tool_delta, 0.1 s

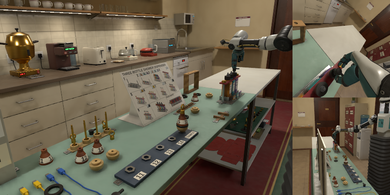R 599 250 1486, 0 100 0, 33 0 94, 34, tips 15 22 125, 24 70 125, 6 71 125, -10 40 66, -21 39 59. Base. Camera 459, -1 29 96, 100 3 0

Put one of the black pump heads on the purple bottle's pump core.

R502504494500500494499t500500500i500500500m500500500r500500500l500500500 B500500500
